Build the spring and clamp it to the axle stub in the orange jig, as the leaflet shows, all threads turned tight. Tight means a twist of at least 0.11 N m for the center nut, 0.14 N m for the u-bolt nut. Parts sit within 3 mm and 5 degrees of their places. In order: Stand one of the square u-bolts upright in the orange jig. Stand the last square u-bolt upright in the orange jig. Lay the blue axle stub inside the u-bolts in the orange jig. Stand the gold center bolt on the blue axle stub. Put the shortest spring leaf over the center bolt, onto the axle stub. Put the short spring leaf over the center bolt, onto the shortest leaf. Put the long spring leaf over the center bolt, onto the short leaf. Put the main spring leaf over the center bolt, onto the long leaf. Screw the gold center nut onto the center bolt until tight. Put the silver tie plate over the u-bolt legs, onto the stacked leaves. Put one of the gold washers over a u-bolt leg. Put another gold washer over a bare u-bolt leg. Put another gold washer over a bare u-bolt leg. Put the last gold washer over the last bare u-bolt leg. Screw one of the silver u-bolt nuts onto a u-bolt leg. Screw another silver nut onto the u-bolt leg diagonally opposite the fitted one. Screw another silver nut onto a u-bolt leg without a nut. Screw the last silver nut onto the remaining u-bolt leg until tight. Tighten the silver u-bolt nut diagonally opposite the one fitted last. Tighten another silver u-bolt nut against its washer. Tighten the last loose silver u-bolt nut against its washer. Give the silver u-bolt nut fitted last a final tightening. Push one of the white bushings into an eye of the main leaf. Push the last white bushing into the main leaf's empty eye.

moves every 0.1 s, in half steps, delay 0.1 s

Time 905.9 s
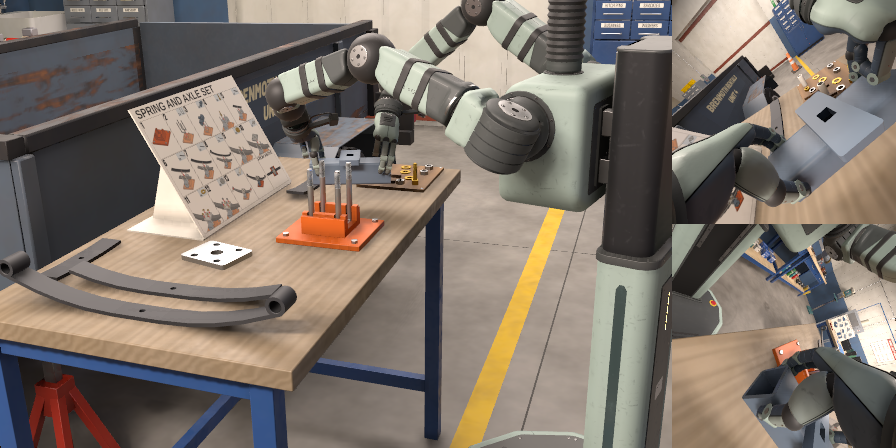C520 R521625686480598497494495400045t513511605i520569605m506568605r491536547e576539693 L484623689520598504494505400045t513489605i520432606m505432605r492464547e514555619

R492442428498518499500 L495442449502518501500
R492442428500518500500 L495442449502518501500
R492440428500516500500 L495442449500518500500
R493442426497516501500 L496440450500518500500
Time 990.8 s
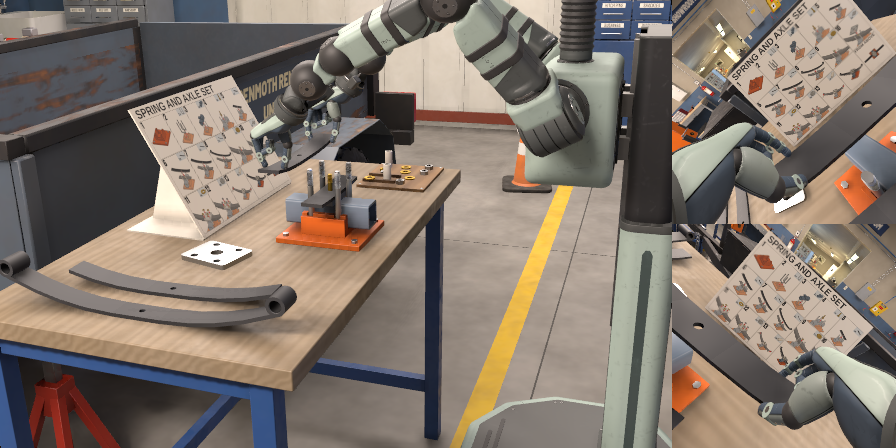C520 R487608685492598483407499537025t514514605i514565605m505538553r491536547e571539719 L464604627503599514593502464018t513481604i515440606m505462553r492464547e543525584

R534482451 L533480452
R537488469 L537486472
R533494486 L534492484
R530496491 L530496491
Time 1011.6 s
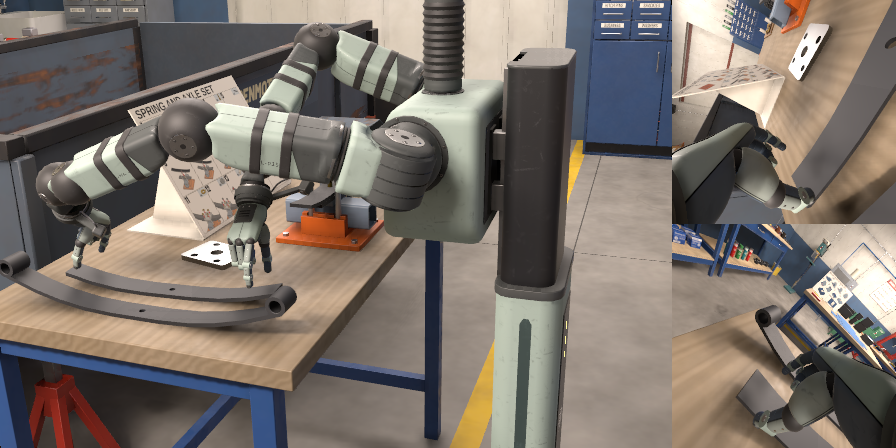C520 R462635561512599492466496406039t513504605i512575605m505536562r491534555e488553645 L382633588471595514465503407039t513496604i512425605m505463562r492466556e445566533

hold
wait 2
R503492502500496500500t500501500i500498500 L503494499497498493500t500498500i500503500
R504488505500494500500t500502500i500497500 L500490496496496488500t500497500i500504500
R504494505500494500500t501513500i501486500m500500499r500500499 L497490493495496482500t500487500i501514500m500500499r500500498
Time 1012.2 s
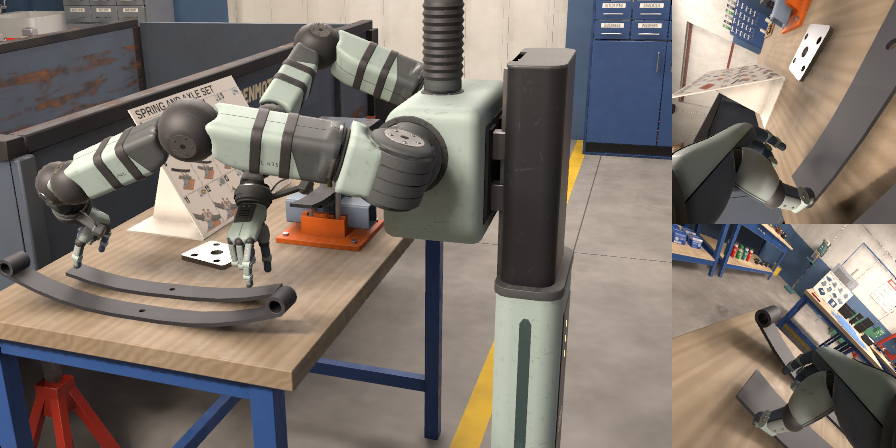C520 R462634561512599492467496406039t513504605i512575605m505536562r491534555e488552645 L382633588472595514465503406039t513496604i512425605m505463562r492466556e445566533

R505506503t500501500i500498500m500500501r500499500 L497492491494496480500t500499500i500501500m500500501r499500500
R503508502t500505500i500494500m500500501 L498502492495496482500t500501500
Rt500496500i500506500m500500501r500500501 L502508497497496491500m500500501r500500501
Ri500504500 L504506500
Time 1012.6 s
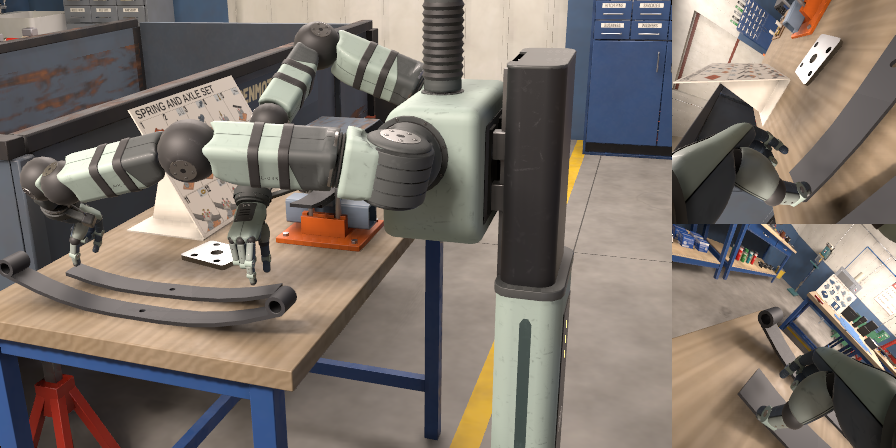C520 R462635562513599492470496405029t513510605i513567605m505536562r491534555e488552645 L381632587484598510468504405029t513489605i513433605m505463562r491466555e444575534

Rt500497500
hold
hold
hold
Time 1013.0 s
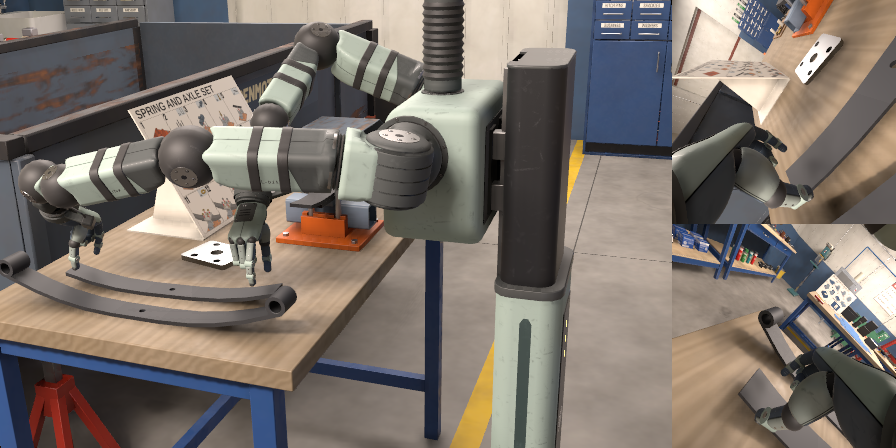C520 R462635562513599492470496405034t513507605i513571605m505536563r491534556e488552645 L381633586486599509469504405035t513493604i513428605m505463563r492466555e444576535

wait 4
L507498500
hold
hold
hold
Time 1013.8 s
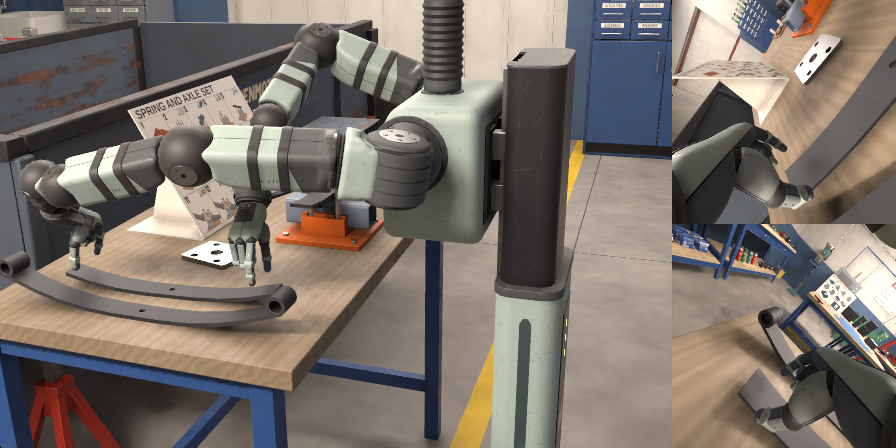C520 R462635562513599492470496405034t513507605i513571605m505536563r491534556e488552645 L381633586486599509469504405035t513493604i513428605m505463563r492466555e444576534

R503510499 L504510500
R503522499497500501500 L506522499498500499500
R502528501 L504528500
R501528503 L504526500
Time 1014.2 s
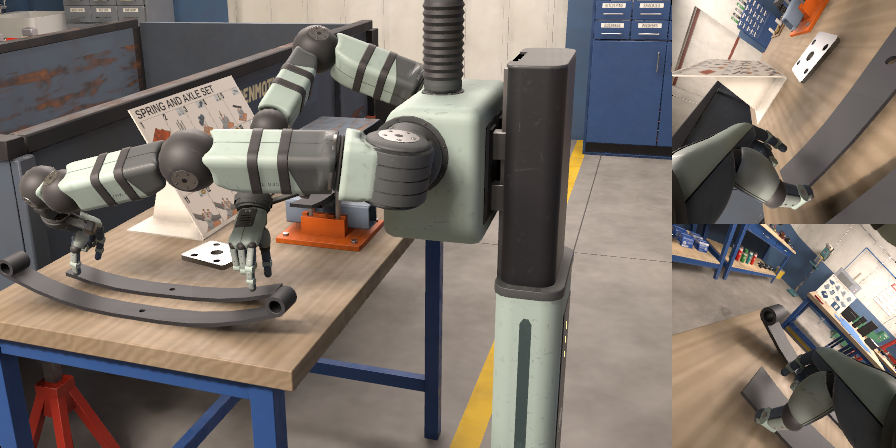C520 R463638562513599491470495405034t513507605i513571605m505536563r491534556e488554645 L381637586487599508469504405035t513493604i513428605m505463563r492466555e443578535

R502522501 L506520502
R503514499 L506512499
R503506499
hold
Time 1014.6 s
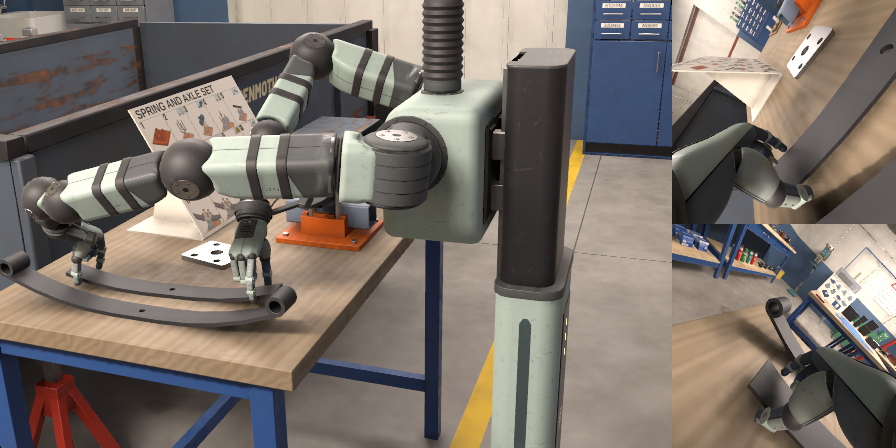C520 R462642562513599491470495405034t513507605i513571605m505536563r491534556e486557644 L381641586487599508469504405035t513493604i513428605m505463563r492466555e443581536

R503500502 L506498502
hold
Rt500501500i500499500 Lt500497500i500502500
Rt500504500i500496500 Lt500494500i500505500
L504498500i500505500
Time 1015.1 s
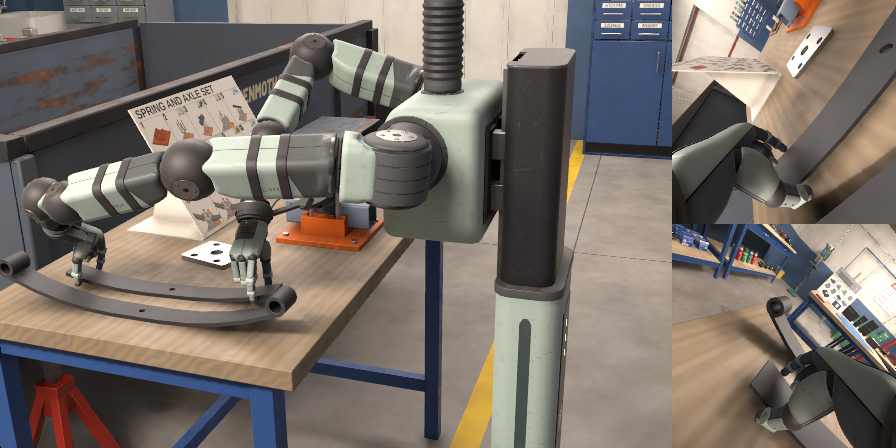C520 R463642562513599491470495405034t513508605i513571605m505536563r491534556e486557644 L381641586487599508469504405033t513492604i513429605m505463563r492466555e443581536

Rt500504500i500495500 Lt500495500i500505500
Rt500504500i500495500 Lt500496500i500501500
Rt500504500i500495500
Ri500500499 Lt500496500i501506500m500500499
Rt500505499i501494499m500500499r500500499 Lt501485497i502517497m500500498r500500498
Rt501516497i502483497m500500498r500500498 Lt502475494i503527493m500500497
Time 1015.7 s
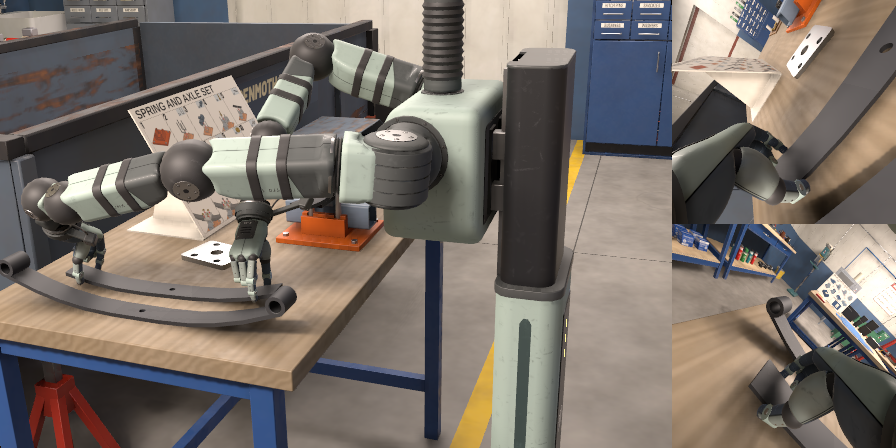C520 R463642562513599491470495405027t513512605i513567605m505536563r491534556e486557644 L381641586487599508469504405026t513487605i513433605m505463562r492466555e443582536

Rt502526493i503473493m500500497r500500497 Lt502473492i503528492r500500497
Rt502527493i503472492 Lt502471492i503529492m500500497
R503494499t502529492i503471491m500500497r500500498 L506494499m500500497r500500498
R502492501r500500498 L506490502t502472492r500500498
R502488501m500500497r500500498 L506486502i504529491m500500497r500500498
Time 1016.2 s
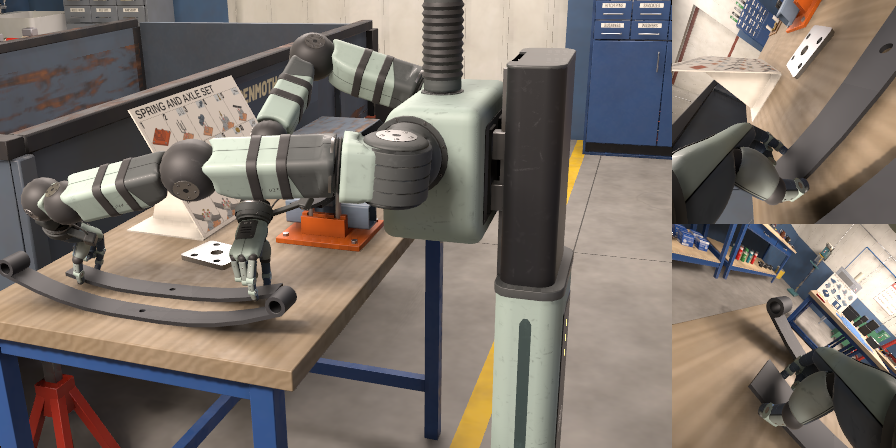C520 R463642562513599491470495405024t513514605i512564605m505537559r491534553e486557644 L381641586487599508469503405024t513485605i512435605m505463558r492466552e443581536

R502482501r500500498 L506480502
R503474499 L507474500m500500497r500500498
R503472499m500500497r500500498 L507470500
R502468501 L507466500
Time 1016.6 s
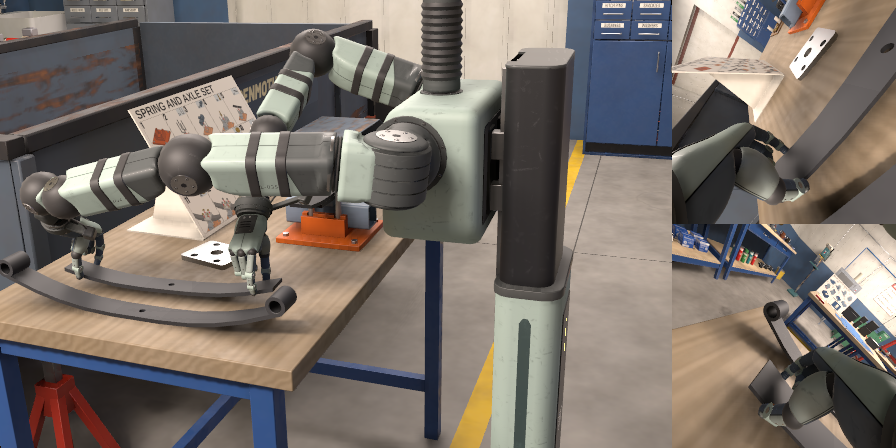C520 R462639562513599491470495405024t512513605i511564605m505537557r491534550e487556644 L381638586487599508469504405024t513486605i514435605m505463555r492466550e443579535

R502468501e505492508 L507468500m500499498r500499498
R503476502m500501498r500501498 L507474500
R503488502
L507492500
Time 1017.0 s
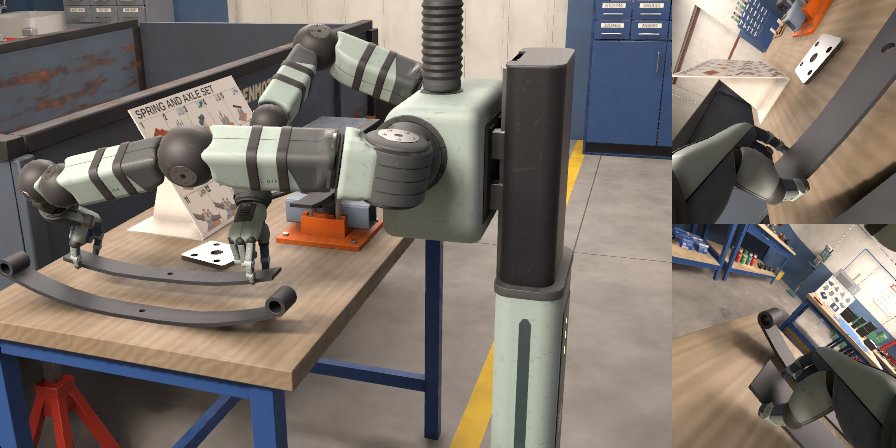C520 R463634562513599491470495405025t512513605i511564605m505537553r491534548e488553646 L381633586487599508470503405024t513486605i514435605m505462553r492465548e444576535

Lt503471491r500499499
Rr500501499
hold
R503492502 L507490500
R502480501 L507478500
R502462501 L507462500
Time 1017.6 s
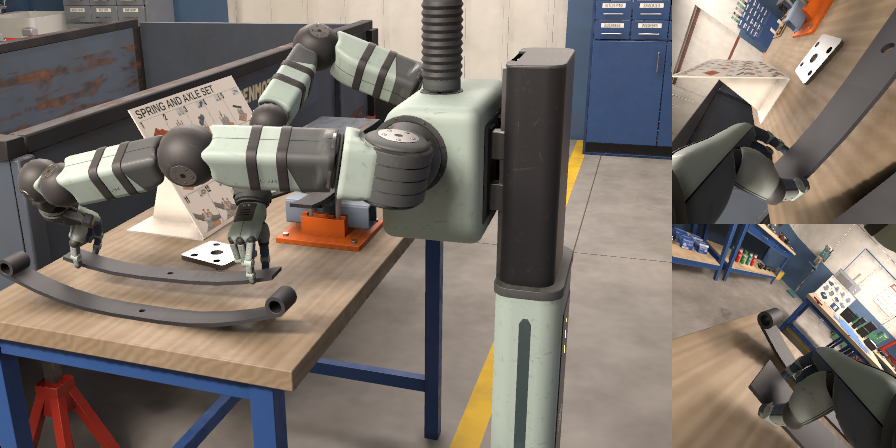C520 R463634561513599491470495405025t512513605i511564605m505538553r491536547e488553646 L381633586487599508470504405024t514485605i514435605m505462553r492464547e444575535

R502442501 L509442501
R503426502 L509426501
R504418505 L509416501
R505414508500498500500 L509414501
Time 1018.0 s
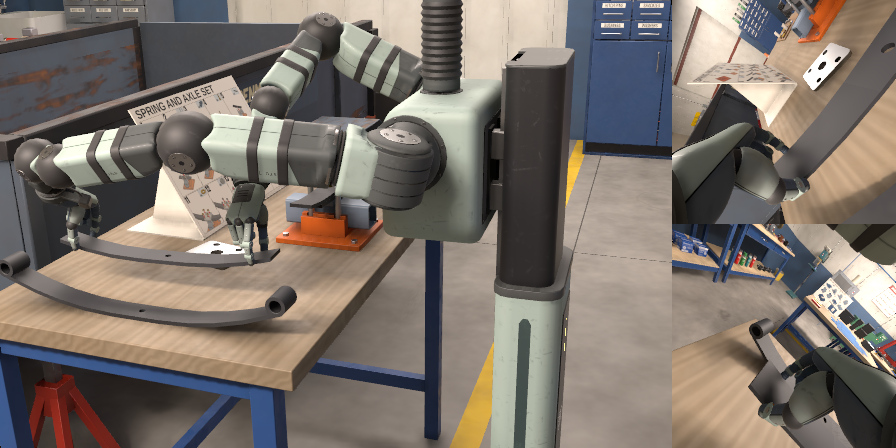C520 R462624562513599491470495405025t513513605i511564605m505538553r491536547e491547647 L381623586487599508469503405024t514485605i514435605m505462553r492464547e444570534

R508424524500494500500 L509424504500494500500
R513436542500490500500 L512436510500488500500
R521452559500484500500 L516454515500484500500
R524464570499482502500e532494554 L518466516500482500500
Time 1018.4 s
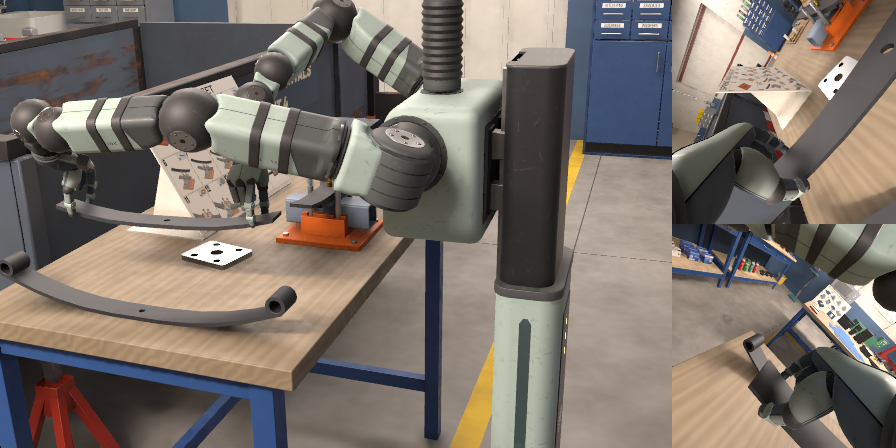C520 R464610566513599492474496403025t513513605i511564605m505538553r491536547e498539651 L382608587487599507474504404024t514485605i514435605m505462553r492464547e446561533

R525478576499480502500 L521478516500482500500
R525484576500480500500 L522484517500480500500
R525488576500480500500 L525490516502480501500
R527490577500480500500t501529491 L526492515502480501500
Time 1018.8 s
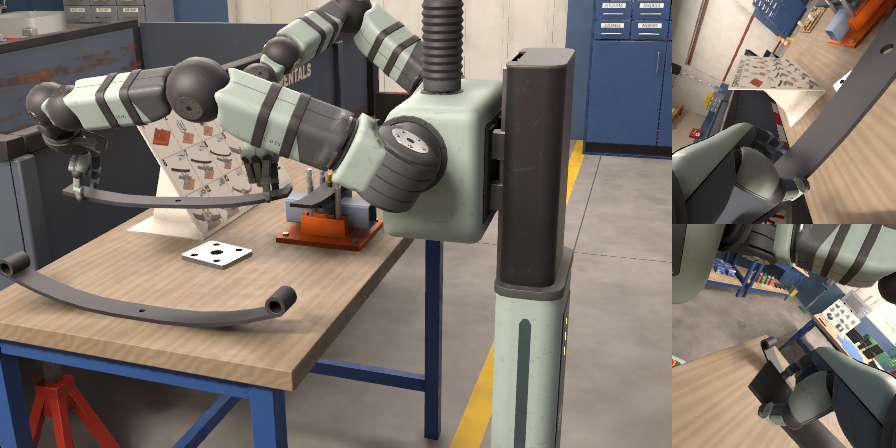C520 R468605579513599493487495401025t513513605i511564605m505538553r491536547e505537662 L384603590486599506485504401024t514485605i514435605m505462553r492464547e450550532

R527492577502480501500 L529492514500480500500
R525492576502480501500 L531492515500480500500
R525492576500480500500 L532492516500480500500
R525492576500478500500e533502531 L535492516500480500500
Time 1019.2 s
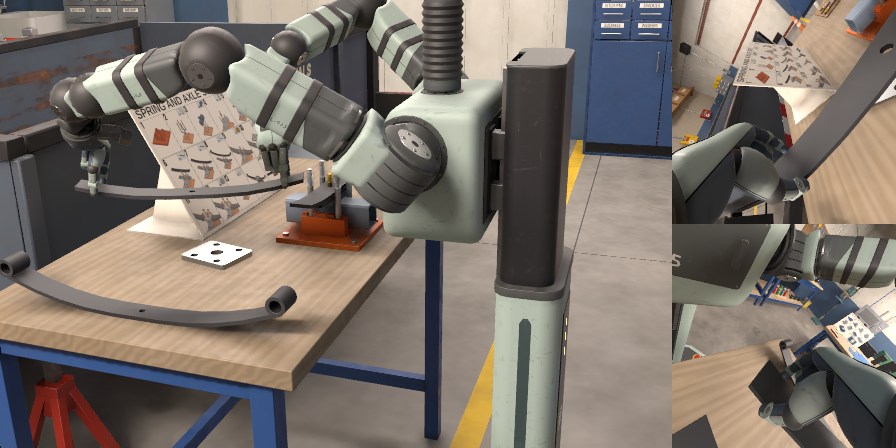C520 R474604597514599496503496400025t512514604i511564605m505538553r491536547e514536671 L389602593485599504502504400024t514485605i514435605m505462553r492464547e456540533

R525492576500478500500 L539492518500480500500
R525492576500480500500 L540492516500480500500t504472491
R525490576502480501500 L542492515500480500500
R526490574502480501500 L544492516500480500500
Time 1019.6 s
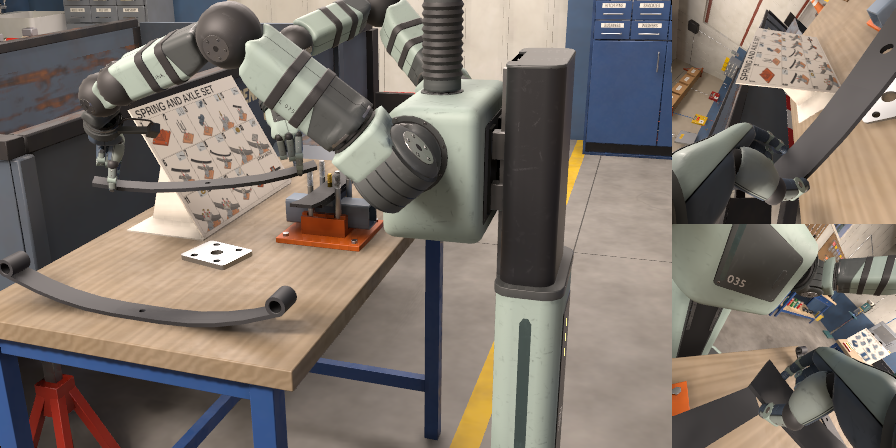C520 R479603613515599498519495402025t512514604i511564605m505538553r491536547e521536677 L396601597485599501518504402024t514485605i514435605m505462553r492464547e462532534

R526492574500478500500 L546492518500480500500
R526492574500478500500 L547494519500480500500
R525492576502480501500 L550494518502480501500
R526492574502480501500 L554492520502480501500
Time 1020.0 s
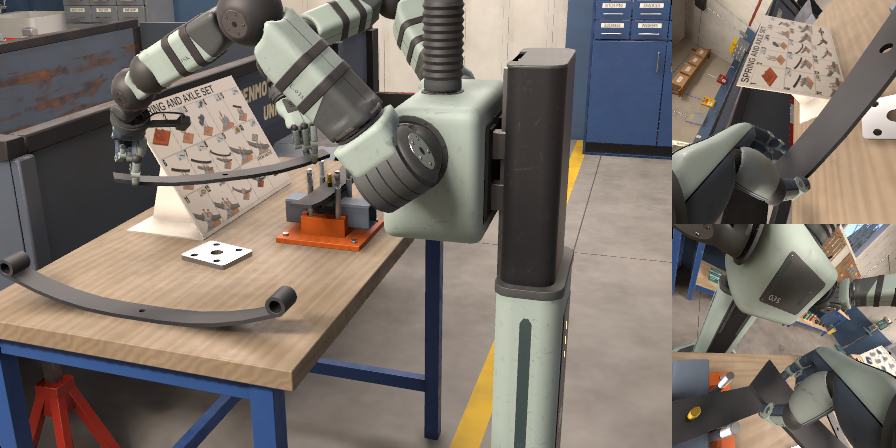C520 R484602629515599500533495406025t512514604i511564605m505538553r491536547e529532677 L404600600485599499532504405024t515485604i514435605m505462553r492464547e470526536

R526490574503478499500 L555492521500480500500
R524490573503478499500 L555492521500480500500
R524492573500478500500 L558494521500478500500
R526492571500478500500 L560492522500478500500
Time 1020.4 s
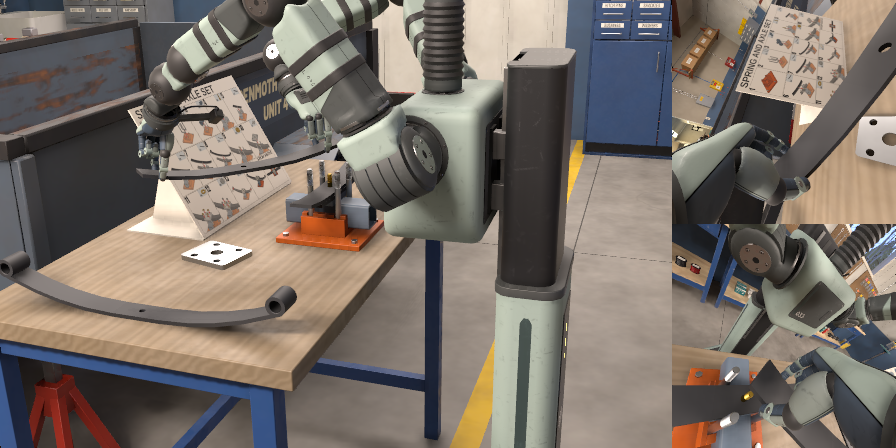C520 R489601644515599503547496412025t512514604i511564605m505538553r491536547e533525672 L415600604484599497546505411024t515485604i514435605m505462553r492464547e478520540

R527490572503480499500 L560492525500480500500
R527490572503480499500 L562492526502480501500
R527490572501478498500 L565494525503480499500
R527488572500478500500 L565492528501480498500e540492526
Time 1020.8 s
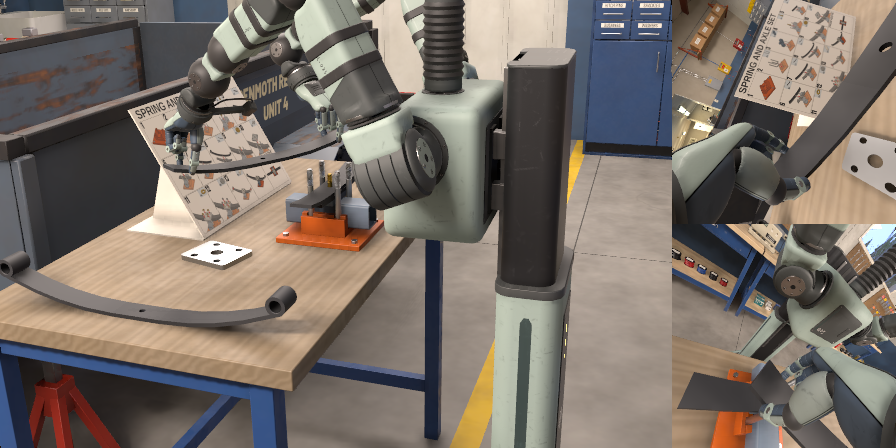C520 R494601660514599504560495420025t512514604i511564605m505538553r491536547e532519660 L427599610485599495559505420024t515485604i514435605m505462553r492464547e488516546

R526488571502478501500 L567492529500480500500e529496521
R526490571503478499500 L567492529500480500500e520498517
R526490567501480498500 L567492529500480500500e511502516
R524490563501482498500 L562492530500482500500e504506517
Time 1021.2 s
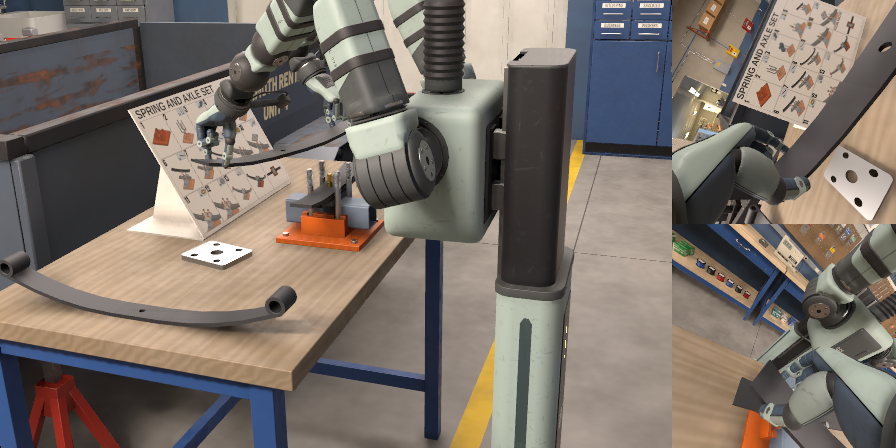C520 R499600676513599506571495430025t512514604i511564605m505538553r491536547e524517649 L440598616486599493571505429024t515485604i514435605m505462553r492464547e496514550

R521490552501484498500 L555494526500486500500e500506519
R516490541501486498500 L544494521502488501500e498506518
R513492528503490499500 L532494513502490501500e497506515
R511492516503494499500 L522494507500494500500e495506511
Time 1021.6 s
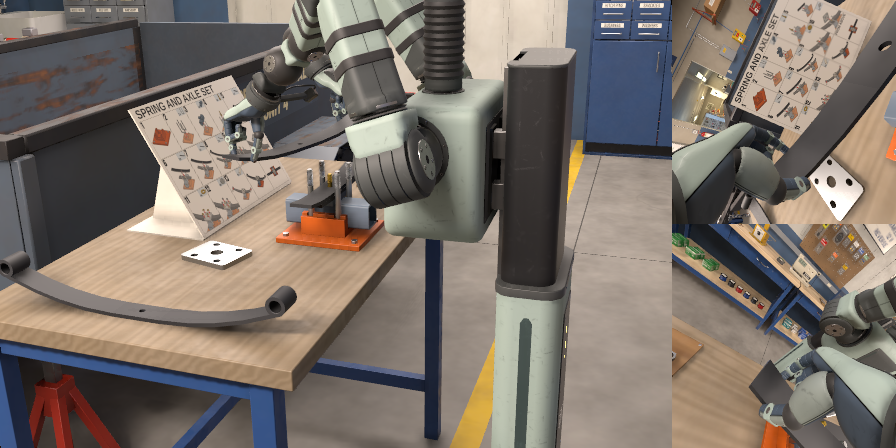C520 R503599688512599507579495439025t512514604i511564605m505538553r491536547e517520646 L452598622487599492578505438024t515485604i514435605m505462553r492464547e497515553

R506492506 L513494501
R503494499500498500500
hold
hold
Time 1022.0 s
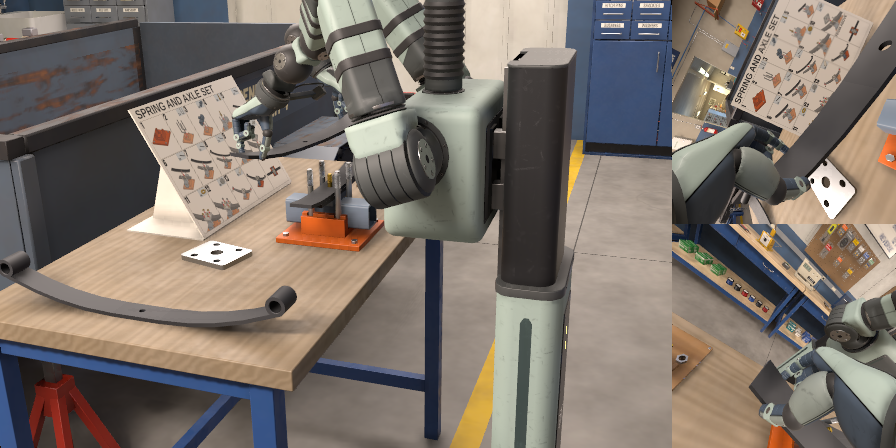C520 R504599691512599508581495441025t512514604i511564605m505538553r491536547e515522646 L454598623487599491580505440024t515485604i515435606m505462553r492464547e497515554

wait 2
R503494495 L500496496
R503494492 L499496494
hold
L500494496
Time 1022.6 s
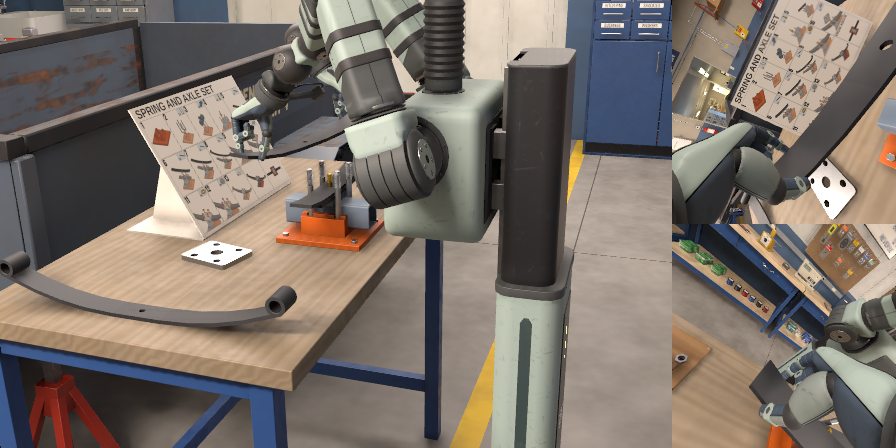C520 R504599690512599508581495441025t512514604i511564605m505538553r491536547e515521645 L454598623487599491580505440024t515485604i515435606m505462553r492464547e497515554

hold
hold
B498499503
B489494514
B475486532
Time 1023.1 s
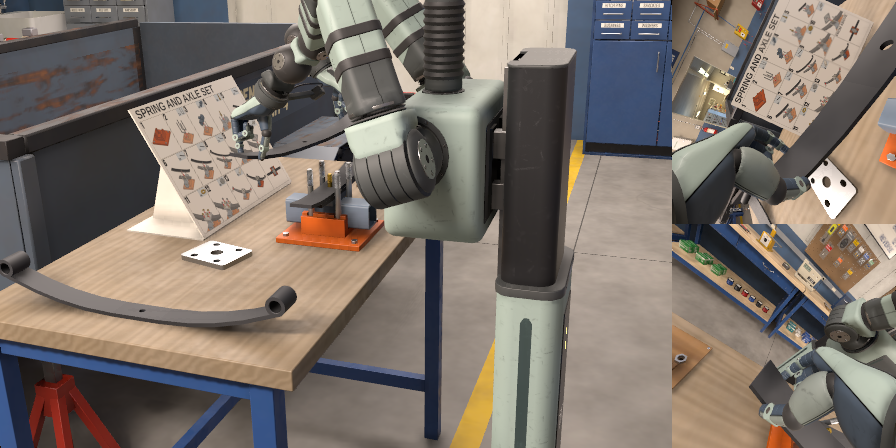C520 R503599690512599508581495441025t512514604i511564605m505538553r491536547e515521645 L454598623487599491580505440024t515485604i515435606m505462553r492464547e497515554

B462479548
B455474558
B453473560
B457475556
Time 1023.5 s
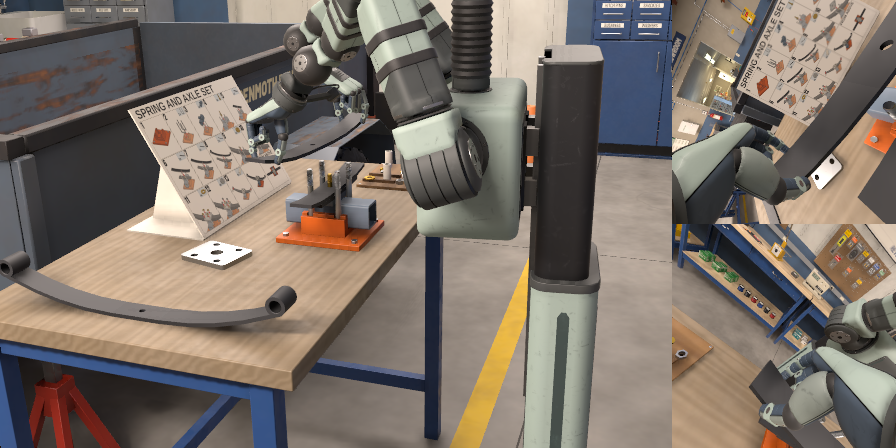C520 R505598686511599510587495452025t512514604i511564605m505538553r491536547e522521642 L465597612489599490587505451024t515485604i515435606m505462553r492464547e516515550

B467481544
B480488527
hold
hold
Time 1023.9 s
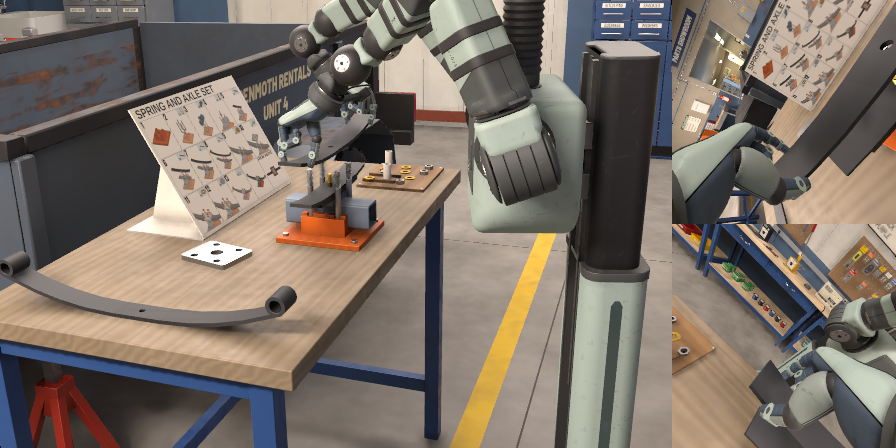C520 R508599682509599511593495464025t512514604i511564605m505538553r491536547e529522642 L477597604490599488593505463024t515485604i515435606m505462553r492464547e535515548

hold
hold
hold
hold
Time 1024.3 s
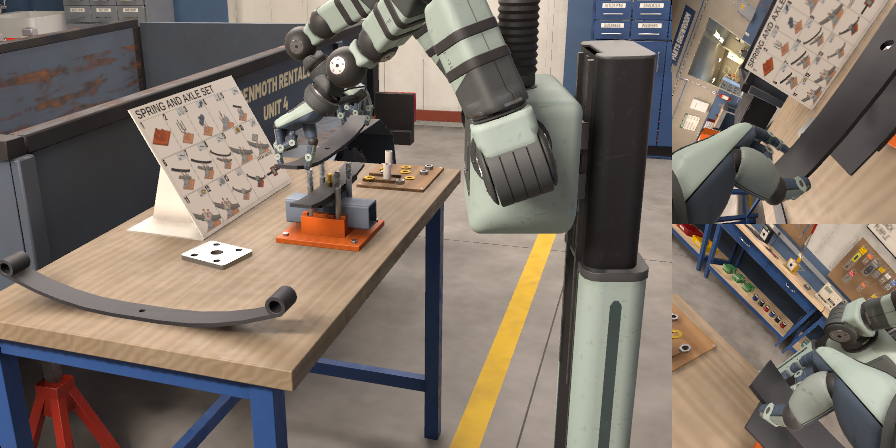C520 R506599682510599511593495464025t512514604i511564605m505538553r491536547e529521642 L475598604490599488593505463024t515485604i515435606m505462553r492464547e535515548

hold
hold
hold
hold
